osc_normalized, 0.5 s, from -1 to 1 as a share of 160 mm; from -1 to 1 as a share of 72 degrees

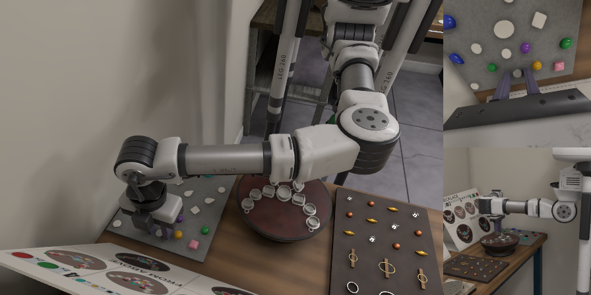R 740 -298 23, 0 0 -100, 0 100 0, 28. Camera 994 -75 590, -67 -22 -71, -32 95 1

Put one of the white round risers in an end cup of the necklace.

[0.000, -0.001, -0.002, 0.000, 0.000, 0.000, 0.74]
